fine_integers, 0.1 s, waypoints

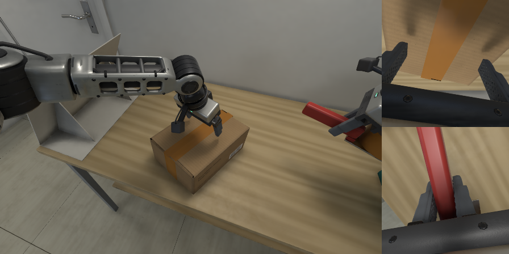R 424 -367 214, 22 25 -94, 74 -67 0, 22. L 494 -37 155, 25 -22 -94, 66 75 0, 100. Base. Head 0 49. Camera 118 0 562, 66 0 -75, 0 -100 0
42369,-36680,21362,-27098,-12104,-4624,2183,49363,-3693,15500,9960,26324,-1737,10000,0,0,0,5,8490

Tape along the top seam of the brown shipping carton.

42304,-36601,21499,-27106,-12140,-4666,0,49280,-3766,11992,9962,26322,-1743,10000,-4,1,-9,-43,8386
